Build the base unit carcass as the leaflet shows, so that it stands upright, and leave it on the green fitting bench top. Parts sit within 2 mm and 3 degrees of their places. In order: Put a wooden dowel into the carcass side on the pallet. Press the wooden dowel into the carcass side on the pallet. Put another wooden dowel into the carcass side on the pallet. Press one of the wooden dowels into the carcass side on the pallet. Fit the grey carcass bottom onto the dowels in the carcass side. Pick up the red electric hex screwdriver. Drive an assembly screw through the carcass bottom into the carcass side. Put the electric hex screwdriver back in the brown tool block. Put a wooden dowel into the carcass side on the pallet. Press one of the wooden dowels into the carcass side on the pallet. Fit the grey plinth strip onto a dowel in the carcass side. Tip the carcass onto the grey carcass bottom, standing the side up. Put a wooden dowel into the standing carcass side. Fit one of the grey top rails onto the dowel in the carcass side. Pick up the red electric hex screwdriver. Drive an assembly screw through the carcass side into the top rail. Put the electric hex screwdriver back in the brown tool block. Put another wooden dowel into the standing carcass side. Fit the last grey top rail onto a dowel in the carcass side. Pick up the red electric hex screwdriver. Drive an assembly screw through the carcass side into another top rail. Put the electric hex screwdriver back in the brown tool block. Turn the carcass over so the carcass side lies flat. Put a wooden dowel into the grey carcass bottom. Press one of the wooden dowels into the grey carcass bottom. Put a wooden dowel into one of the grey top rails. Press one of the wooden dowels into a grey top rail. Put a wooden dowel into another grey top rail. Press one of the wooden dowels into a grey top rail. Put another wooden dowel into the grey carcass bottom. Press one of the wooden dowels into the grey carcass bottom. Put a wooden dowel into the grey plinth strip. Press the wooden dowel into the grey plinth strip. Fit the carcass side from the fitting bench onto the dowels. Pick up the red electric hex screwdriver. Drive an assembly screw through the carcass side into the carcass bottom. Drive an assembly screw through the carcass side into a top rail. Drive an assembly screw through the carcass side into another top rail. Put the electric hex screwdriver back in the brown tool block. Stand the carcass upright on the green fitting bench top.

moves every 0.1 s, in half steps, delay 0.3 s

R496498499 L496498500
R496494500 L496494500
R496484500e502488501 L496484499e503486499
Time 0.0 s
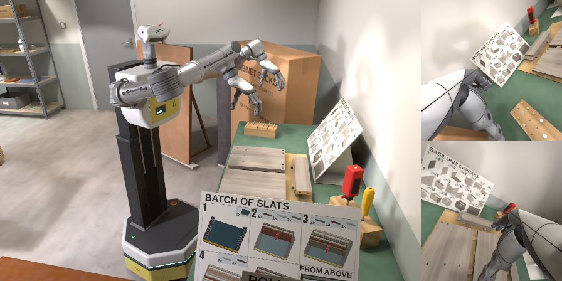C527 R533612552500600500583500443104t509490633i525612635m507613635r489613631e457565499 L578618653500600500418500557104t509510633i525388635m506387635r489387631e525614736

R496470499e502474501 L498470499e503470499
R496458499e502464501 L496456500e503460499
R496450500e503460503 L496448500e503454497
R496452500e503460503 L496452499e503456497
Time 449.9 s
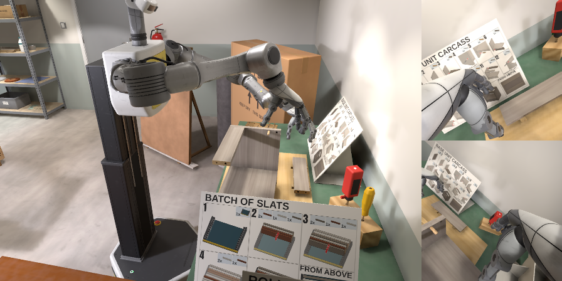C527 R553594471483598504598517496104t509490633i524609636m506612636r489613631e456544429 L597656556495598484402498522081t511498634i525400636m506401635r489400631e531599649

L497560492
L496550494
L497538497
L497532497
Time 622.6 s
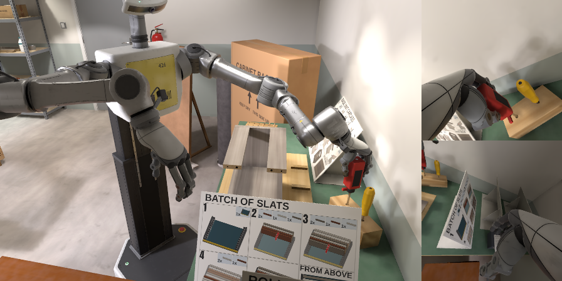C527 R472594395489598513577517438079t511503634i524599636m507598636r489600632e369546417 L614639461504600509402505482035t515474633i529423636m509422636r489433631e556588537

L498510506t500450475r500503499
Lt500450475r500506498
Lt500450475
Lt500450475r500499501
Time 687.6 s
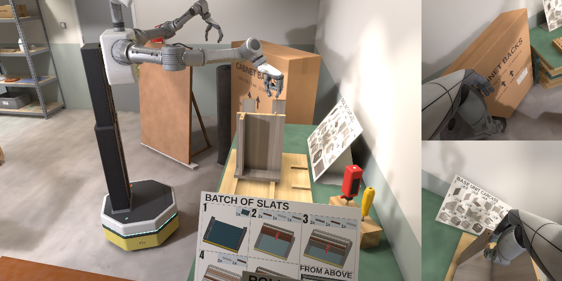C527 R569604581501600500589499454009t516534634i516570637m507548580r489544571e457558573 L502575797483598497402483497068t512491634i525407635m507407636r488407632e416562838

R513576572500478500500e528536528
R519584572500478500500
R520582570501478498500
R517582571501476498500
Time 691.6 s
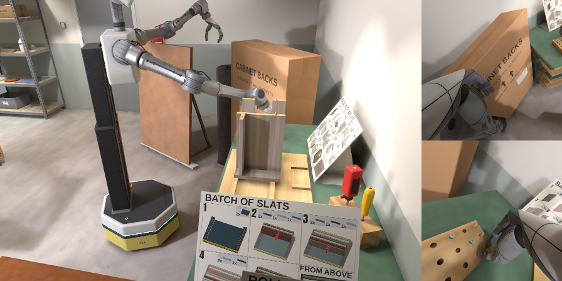C527 R582672634500600500599500510006t516534634i517566635m507548580r489544571e474595609 L501575798483598497402483497068t512491634i525407635m507407636r488407632e416561839

Rt500508498i501493498m500500497r500500497
Rt499500500i499500500m500500497r500500497
Rt499496501i499504501m500500497r500501497
R496498500t499494502i499506502m500500497
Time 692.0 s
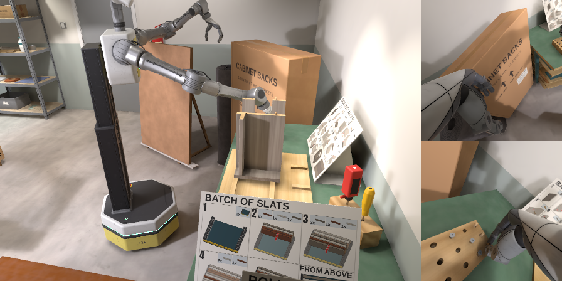C527 R582672634500600500599500510000t517541632i519560633m507547576r489544567e474595609 L501575798483598497402483497068t512491634i525407635m507407636r488407632e416561838

R497496503m499500500r500501501
Rt499500500i499501500m500500502r500500502
hold
Ri500499500
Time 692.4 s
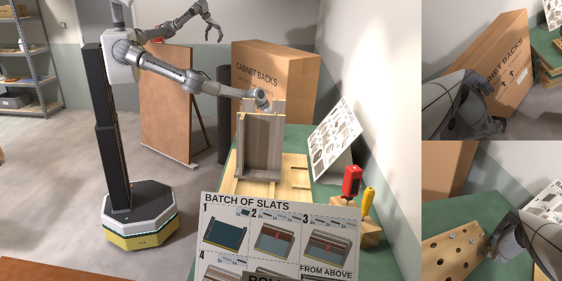C527 R582672634500600500599500510004t516536634i517564635m507547573r489545565e474595609 L501575798483598497402483497068t512491634i525407635m507407636r488407632e416561839

Rt500497501i500503501m500500502r500499505
hold
Ri499504501m500500502
Rm500500502
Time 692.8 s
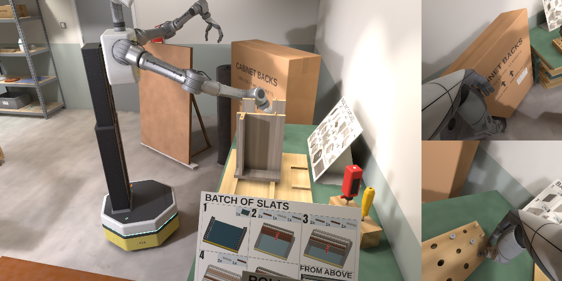C527 R582672635500600500599500510002t516537633i517564635m507547575r489544567e474595609 L501575798483598497402483497068t512491634i525407635m507407636r488407632e416561839

Rm500500502
Rm499500502
R496498499m499500502
R499498497
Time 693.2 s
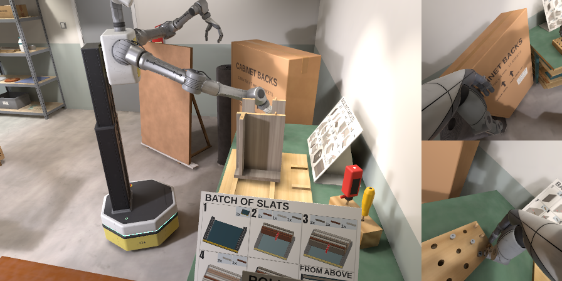C527 R582672635500600500599500510006t516535634i517566635m507547578r489543571e474595609 L501575798483598497402483497068t512491634i525407635m507407636r488407632e416561839

R500498496
Rm500500501
Ri500499500
hold
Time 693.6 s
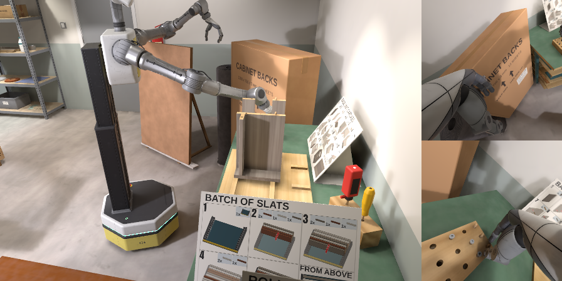C527 R583672634500600500599500510007t516534635i516568636m506547580r489543571e475595609 L501575798483598497402483497068t512491634i525407635m507407636r488407632e416561839

hold
hold
hold
R496498499
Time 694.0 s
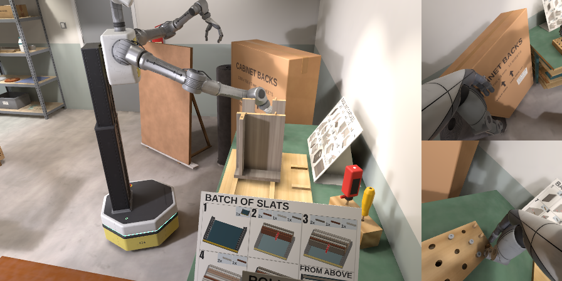C527 R583672634500600500599500510007t516534635i517567636m506547580r489543571e475595609 L501575798483598497402483497068t512491634i525407635m507407636r488407632e416561839

hold
R494498498
hold
hold
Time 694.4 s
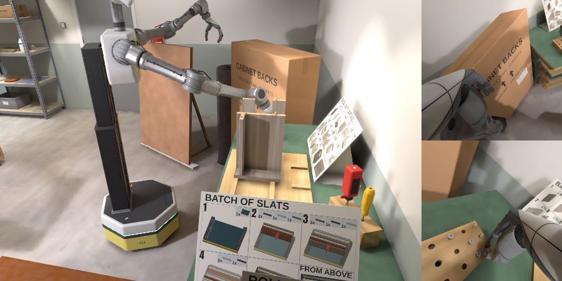C527 R583672634500600500599500510007t516534634i517567636m506547580r489543571e475595610 L501575798483598497402483497068t512491634i525407635m507407636r488407632e416561839

R496500500
R495500502t500500499
R492500503
hold
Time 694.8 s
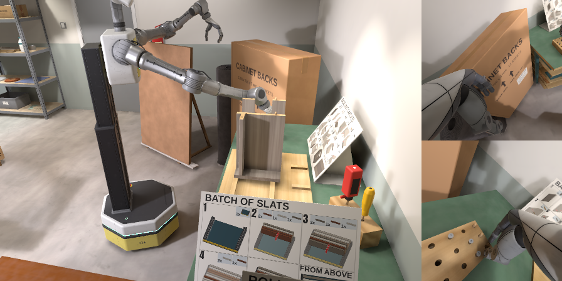C527 R583672634500600500599500510006t516534634i517567636m506547580r489543571e474595609 L501575798483598497402483497068t512491634i525407635m507407636r488407632e416561839

hold
Rt500499501i500497500
Rt500502501i501494500
Ri501494500
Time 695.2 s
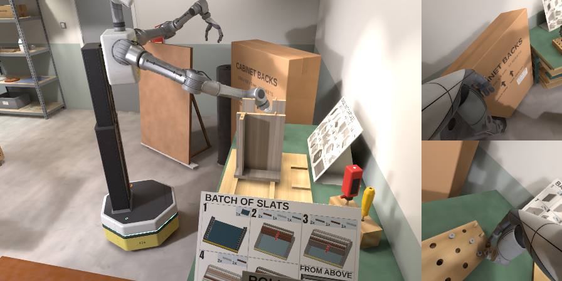C527 R582672634500600500599500510006t516535633i517567636m506547580r489543571e474595609 L501575798483598497402483497068t512491634i525407635m507407636r488407632e416561839

Rt500504500i500499499
Rt501505500
Rt501505500
Rt501505500
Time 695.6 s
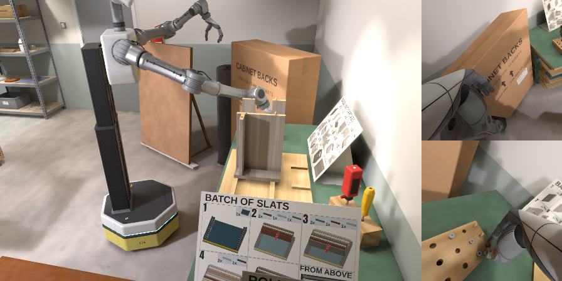C527 R582672634500600500599500510004t516536635i517566637m506547580r489543571e474595609 L501575798483598497402483497068t512491634i525407635m507407636r488407632e416561839

Rt501506500
Rt501506500
Rt501506500
Rt501506498i501495499m500500499r500500499
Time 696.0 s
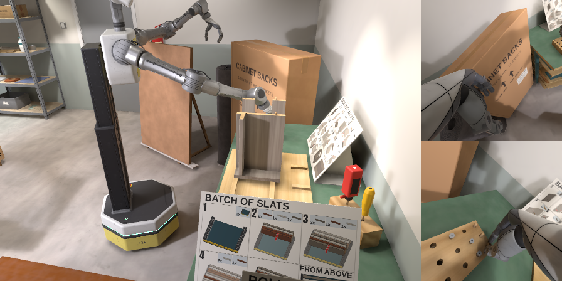C527 R582672634500600500599500510000t517540635i517566636m506547581r489543571e474595609 L501575798483598497402483497068t512491634i525407635m507407636r488407632e416561838

Rt501510496i501491498m500500496r500500497
Rt501510496
Rt501508497m500500497r500500497
Rt501508497m500500497r500500497
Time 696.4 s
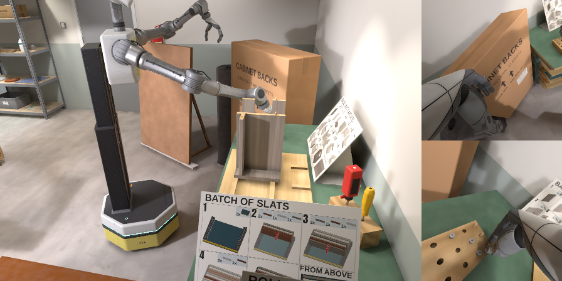C527 R582672634500600500599500510000t517543635i517563635m507547579r489544570e474595609 L501575798483598497402483497068t512491634i525407635m507407636r488407632e416561838

Rt501508497m500500497r500500497
Rt501508498m500500497r500501497
R496498500t501508498m500500497r500501497
R496484500
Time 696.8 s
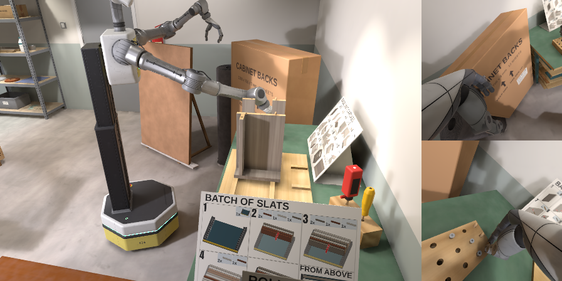C527 R582672634500600500599500510000t517543634i517562635m507547575r489544566e474595609 L501575798483598497402483497068t512491634i525407635m507407636r488407632e416561838

R496466500m500500497r500501498
R496450499t501506498i501496499
R491444495500502500500m500500499r500500501
R478436479500508500500m500500501
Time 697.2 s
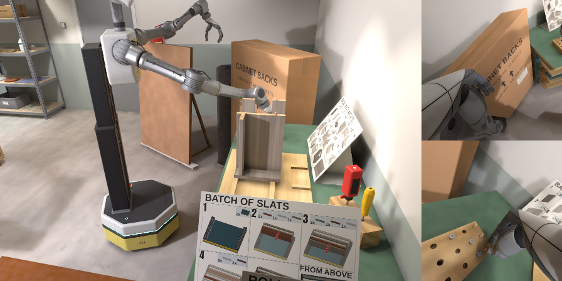C527 R582669634500600500599500510000t517543635i517562635m507548572r489545563e474594607 L501575798483598497402483497068t512491634i525407635m507407636r488407632e416561839

R466430461500514500500m500500502
R458424447502516501500r500500501e475456432
R453422443502518501500i501494498e472450433
R452422441501520503500t501507498
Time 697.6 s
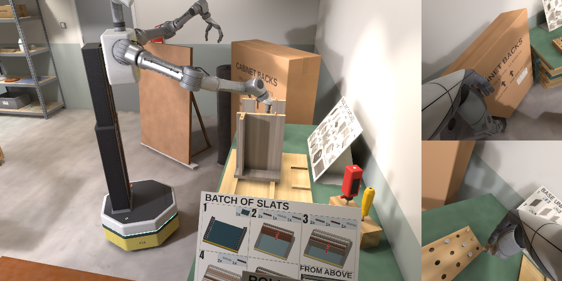C527 R578655630501600499600499504000t517543635i518563636m507548572r489545564e471587595 L501575798483598497402483497068t512491634i525407635m507407636r488407632e416561839

R453422443501520503500i501493498m500500499r500500499
R453420443499518502500t501508498m500500498r500501498
R453422443499518502500t501508498
R454422441501520503500m500500498
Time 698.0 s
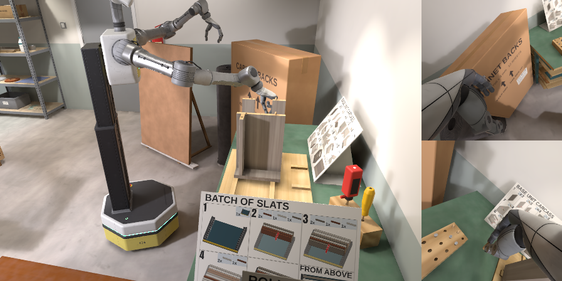C527 R569638617501600500599499490000t517543635i518562635m507548572r489545564e463576580 L501575797483598497402483497068t512491634i525407635m507407636r488407632e416561839

R454422441501520503500r500500499
R453420443499520502500
R453420443499520502500e464446471
R453420443501520503500
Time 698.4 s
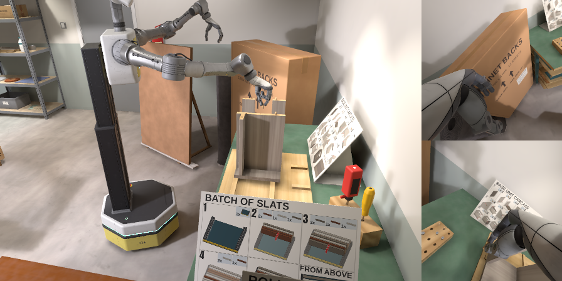C527 R559621605501600500597499475000t517543635i518562636m507548570r489546562e453565569 L501575797483598497402483497068t512491634i525407635m507407636r488407632e416561838

R453420443501520503500
R456424447499518502500
R460434453499516502500
R472476468499512502500
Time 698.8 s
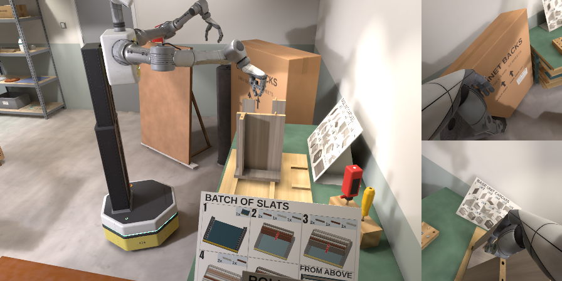C527 R550604592501600500592499461000t517543635i518562636m507548570r489546562e444554562 L501575797483598497402483497068t512491634i525407635m507407636r488407632e416562838

R484516481
R494530493501502503500t501506498
R498524499t501504498i500495498m500500501r500500501
R497514501m500500502r500499502
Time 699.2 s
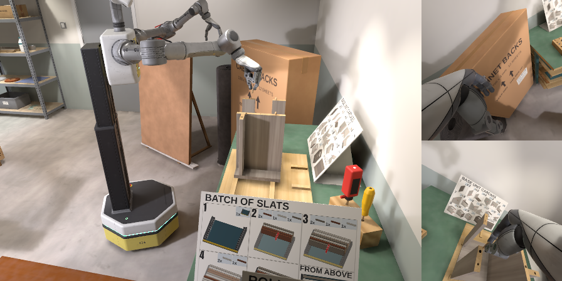C527 R544599584501600500588499453000t517543635i518562636m507548570r489546562e438550559 L501575797483598497402483497068t512491634i525407635m507407636r488407632e416562838

Ri500496499m500500503
Rt501506499r500499502
hold
hold
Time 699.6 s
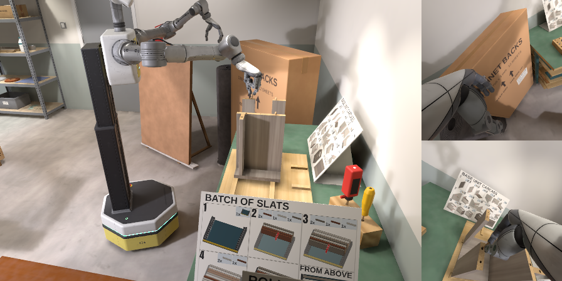C527 R544603584500600500588501453000t517542634i517562635m507548572r489545564e438551558 L501575797483598497402483497068t512491634i525407635m507407636r488407632e416562838

hold
R499498502
R499496502
R499496502
